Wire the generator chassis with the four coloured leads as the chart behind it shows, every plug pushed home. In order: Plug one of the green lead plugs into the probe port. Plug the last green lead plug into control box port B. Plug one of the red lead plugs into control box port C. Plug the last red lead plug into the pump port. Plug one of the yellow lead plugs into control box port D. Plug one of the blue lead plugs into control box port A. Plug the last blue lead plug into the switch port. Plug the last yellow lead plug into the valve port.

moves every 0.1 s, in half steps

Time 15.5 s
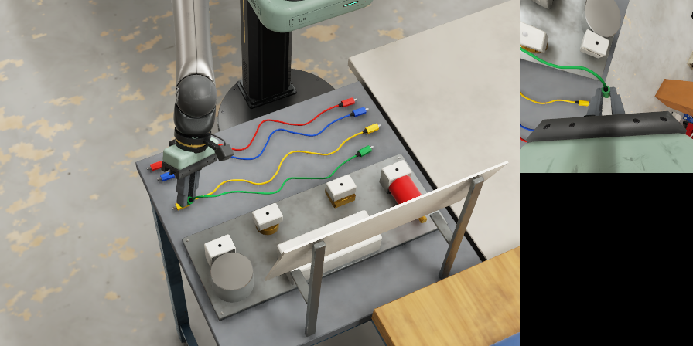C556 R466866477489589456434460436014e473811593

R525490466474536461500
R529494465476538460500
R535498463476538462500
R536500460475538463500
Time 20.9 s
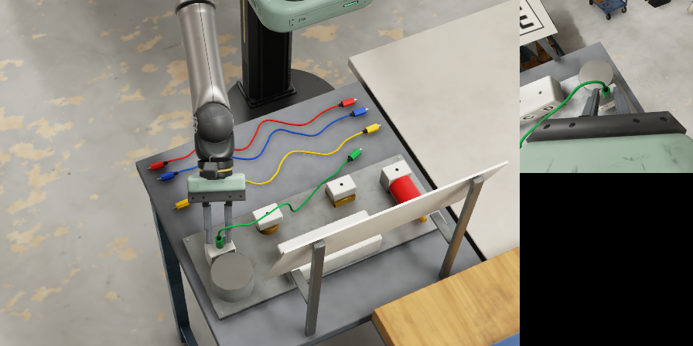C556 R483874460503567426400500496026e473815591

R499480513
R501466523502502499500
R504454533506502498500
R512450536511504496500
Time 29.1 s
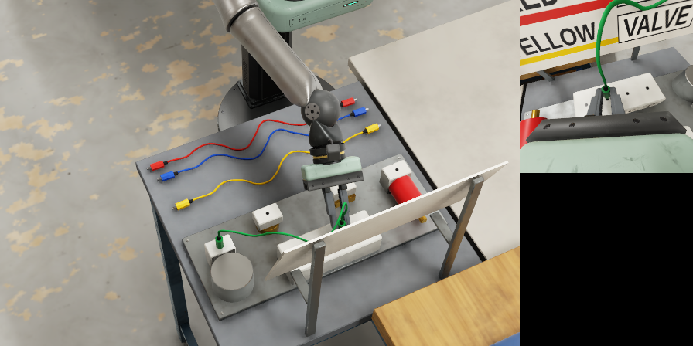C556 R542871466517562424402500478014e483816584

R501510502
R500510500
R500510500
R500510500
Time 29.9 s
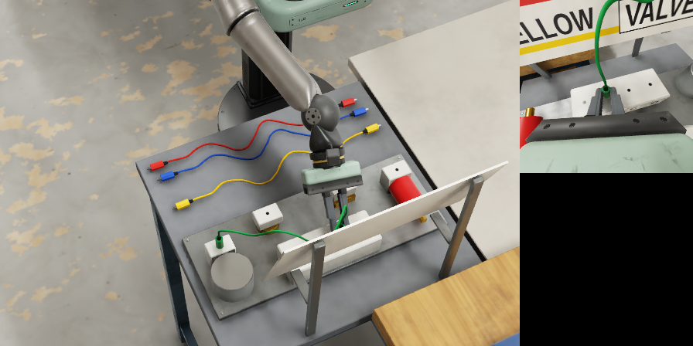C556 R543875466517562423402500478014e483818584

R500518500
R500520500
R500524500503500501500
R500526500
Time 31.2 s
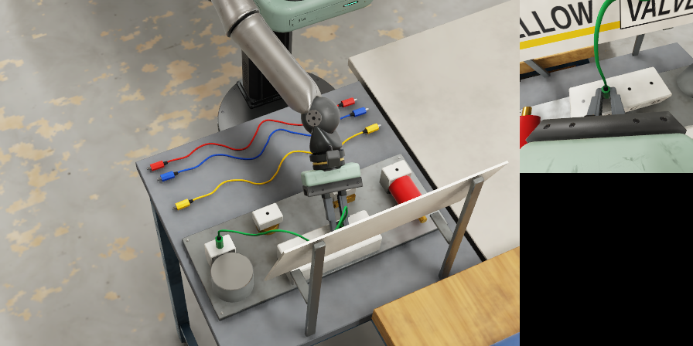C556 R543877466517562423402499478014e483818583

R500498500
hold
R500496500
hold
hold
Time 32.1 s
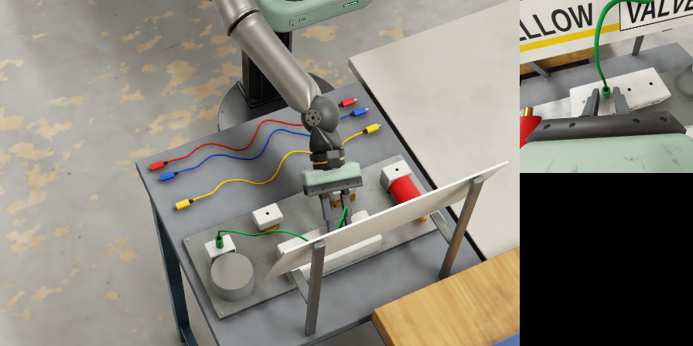C556 R543876466517563424402500478026e484818583

R500496504
R497484514
R492468523
R488456529501498504500
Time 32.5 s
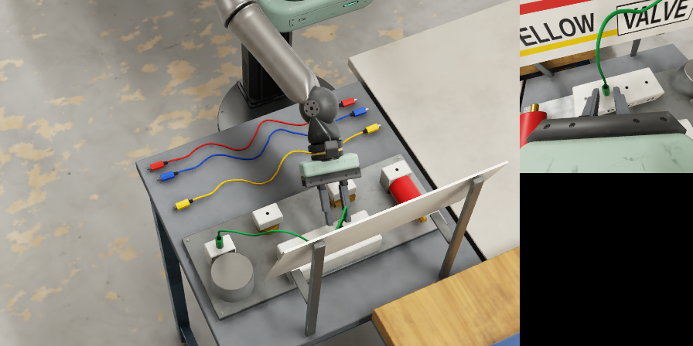C556 R541871470517563424402500478026e482814586

R483452533504492509500
R477450535508486516500e482466531
R465454536514480525500e481476527
R455458537520474533500e481482523
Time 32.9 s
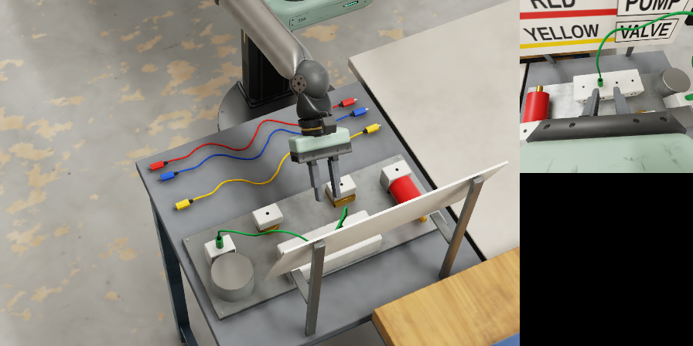C556 R535861477515571431407487466026e478807593

R441464541522470539500e481486523
R429470543523466541500
R417476546523466542500
R403482547523466542500
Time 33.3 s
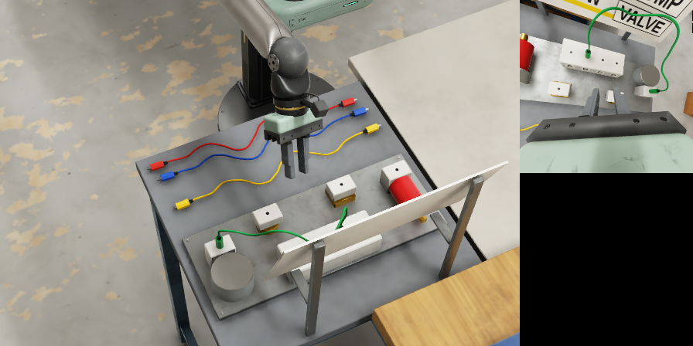C556 R518854487506585447427468440026e474803598

R393492551523466542500
R383500553523466542500
R378508555523466542500
R371516555523468542500
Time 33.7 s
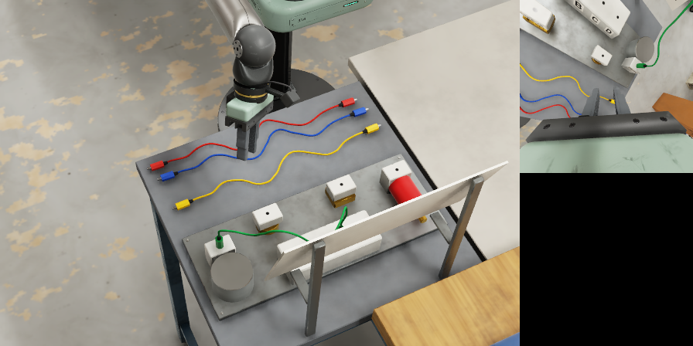C556 R492855499490592462457461418026e468800606

R371524553523468542500e468500534
R376530551523468542500
R382538549523468542500
R393542545523466542500
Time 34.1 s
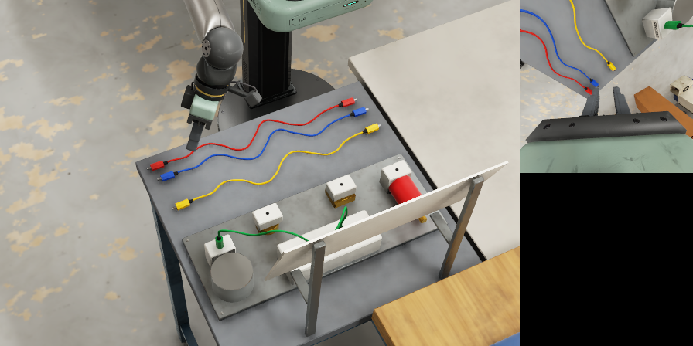C556 R466862510468591472492468406026e462800613

R406544539523466542500
R421548534521468541500
R438550527521468541500
R452550521520470539500e496508495
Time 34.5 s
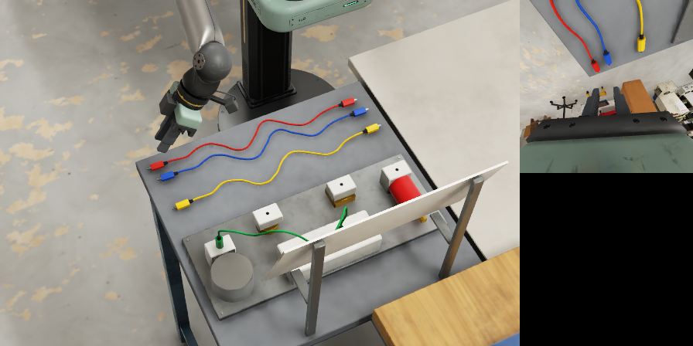C556 R449873517447581476524487404026e460799616

R470546512517474532500
R483540507513482523500
R493530503508490514500
R498522501503494507500
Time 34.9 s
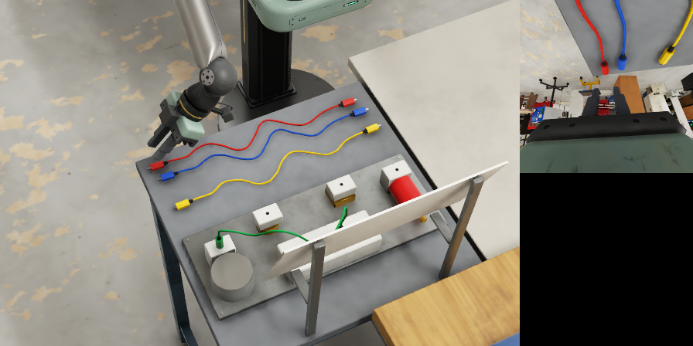C556 R446881519438574475537500407026e460802614

R498512501
hold
hold
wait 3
R502520499
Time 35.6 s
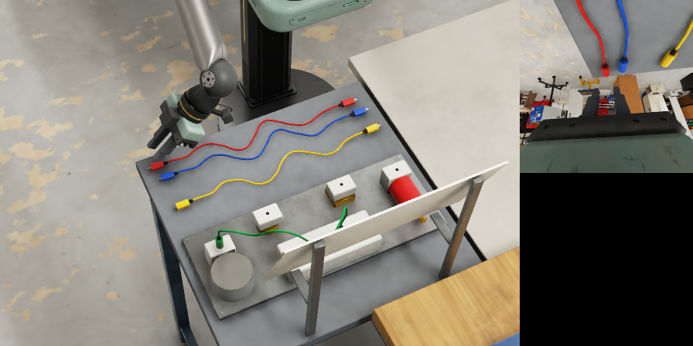C556 R446882519438574475537500407026e460802613

R502538499
R501542497e493526488
R502538499e492526490
R502532499
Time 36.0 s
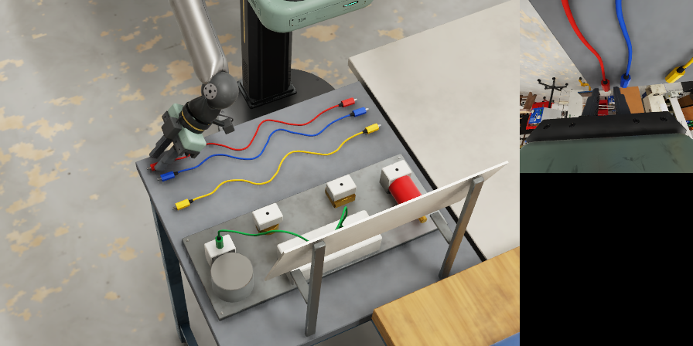C556 R446891518438574475537500407026e458807611

R502526499
R500514500
hold
hold
R500502500502500499475
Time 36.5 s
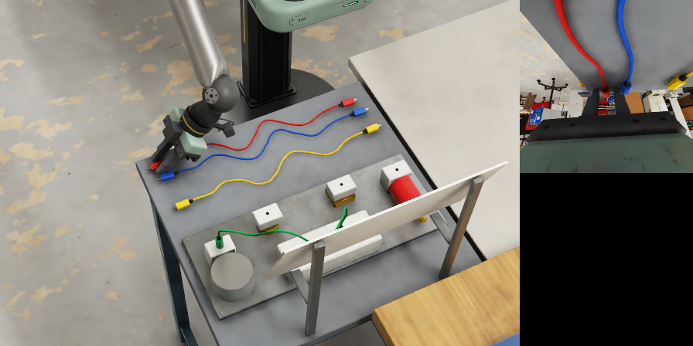C556 R446894518438574475537500407026e458809610

hold
hold
hold
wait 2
R497490499
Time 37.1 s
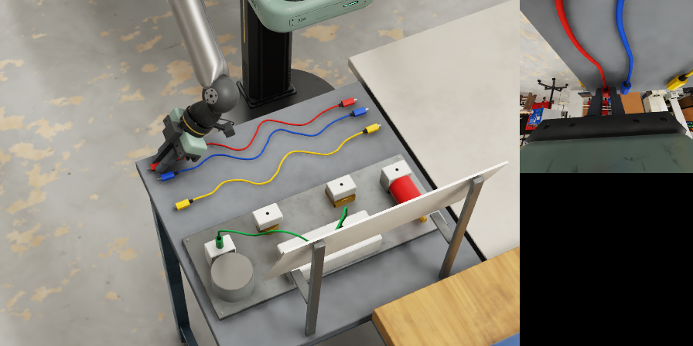C556 R446893518438574475537500407014e458809610

R497476497499500498500
R493460494497502497500
R487454494495506493500
R484452491492512486500e492490518
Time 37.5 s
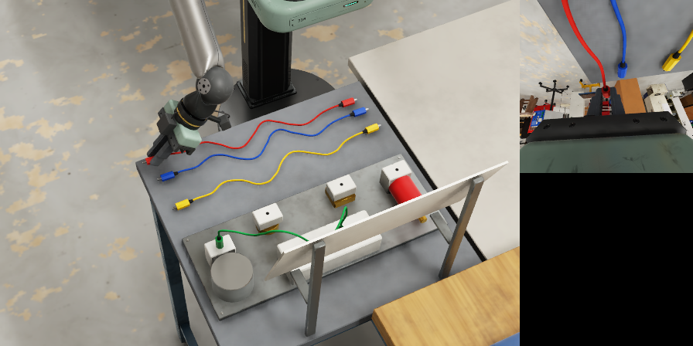C556 R444885517440576475534496406014e459805612

R483452490489518478500e488498518
R484452487484524472500e487500516
R488452485483528468500e489502515
R492456486482530466500e489506511
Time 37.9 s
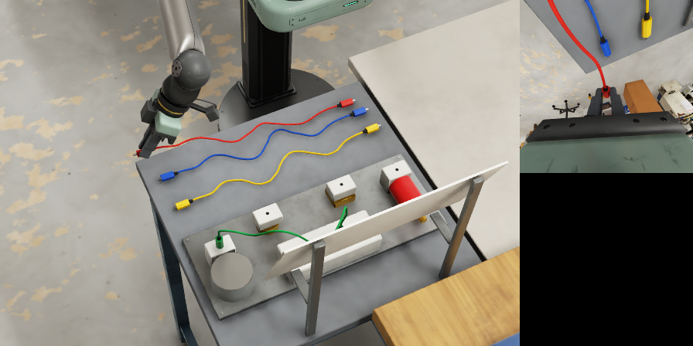C556 R441874514454585476512480403014e456805616

R502458482482530464500
R510460481480532465500
R520464479480532465500
R533468474482530464500
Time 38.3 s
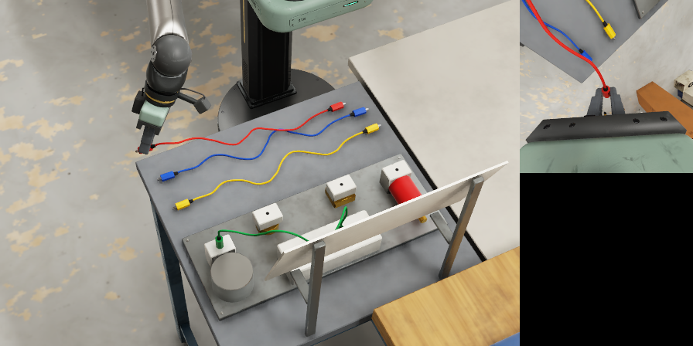C556 R444865510472592472481466408014e455806617

R542472470482530464500
R556478467480530465500
R568482466480530465500
R580486462482530464500
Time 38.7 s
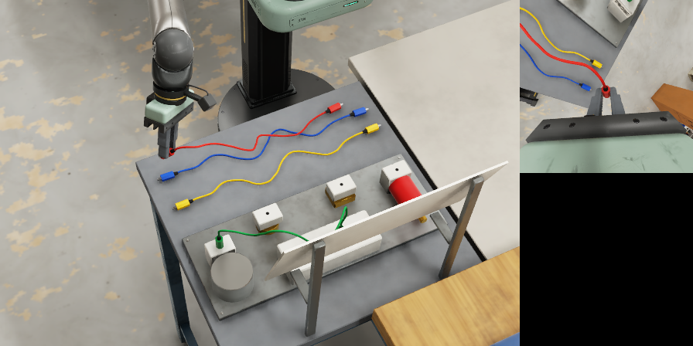C556 R458861502490592463451463421014e455807615

R591490458482530464500
R600494454480530467500
R608498453480530465500e510508477
R613502449482530464500
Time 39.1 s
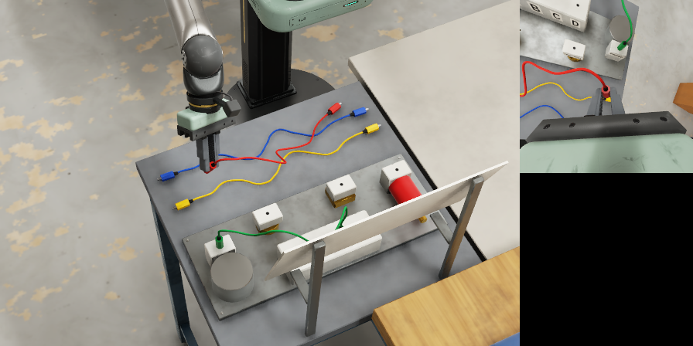C556 R481860492504587450425470441014e458808610

R616506445482530464500
R618508445480530465500
R614510446480528467500
R607514445482526471500
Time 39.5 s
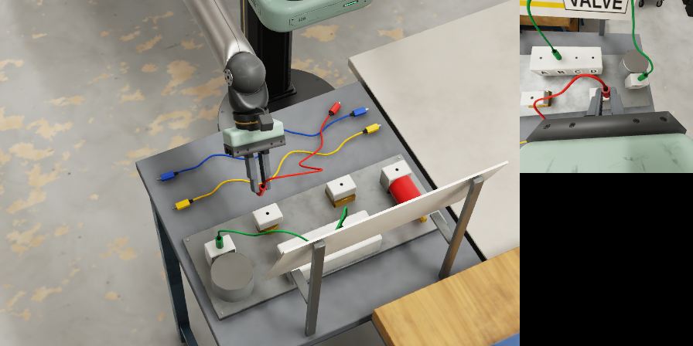C556 R506862480513577437408485463014e465809602

R602516442485524474500
R588514446487518477500
R574514449489514483500e545518456
R558516451493512488500
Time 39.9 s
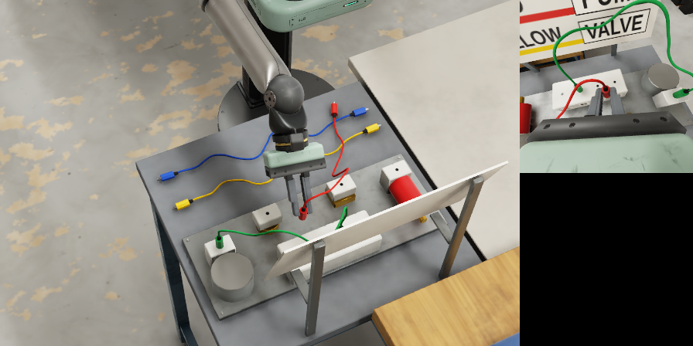C556 R525865468516569429403498476014e476811592

R544516454495508493500
R529512465497504497500
R516510474
R508506482
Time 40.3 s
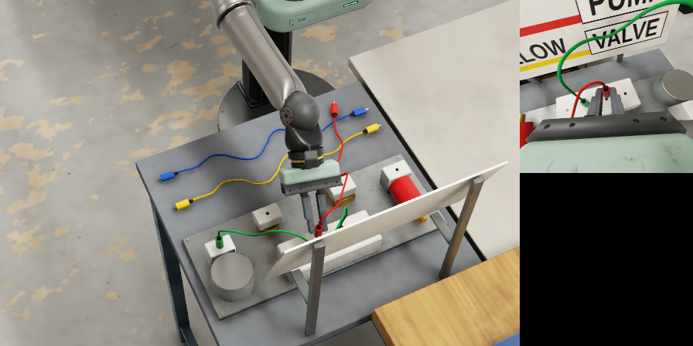C556 R531868461515567427402500479014e483815585

R504504488
hold
hold
hold
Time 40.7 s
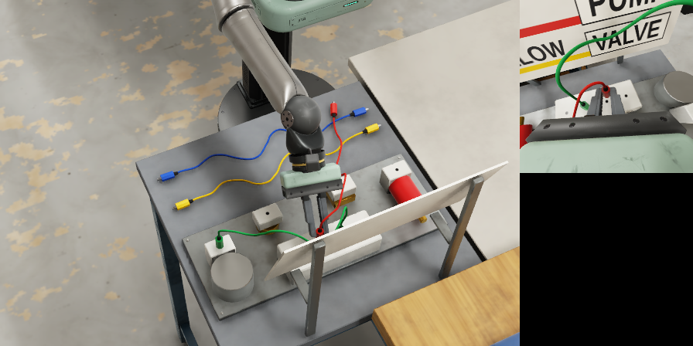C556 R531868460515567427402500479014e484817583

hold
hold
hold
R500502500
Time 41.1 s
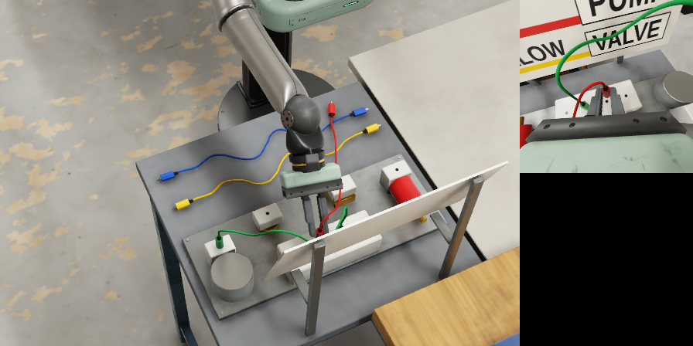C556 R531868460515567427402500479014e484817584

R501506502
R502510506
R500510506499500498500
R500508504
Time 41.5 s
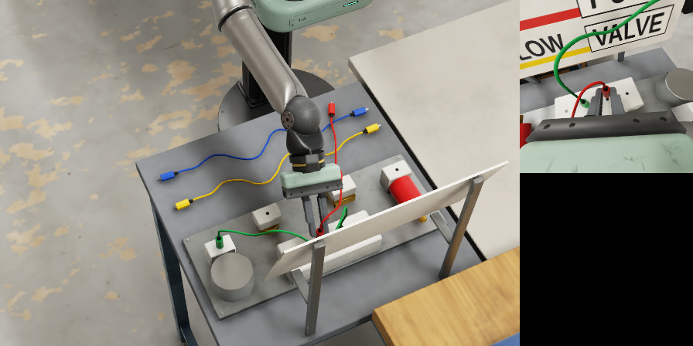C556 R531870461516567427402500479014e484817584

R501510502
R501510502
R501510502
R499508503
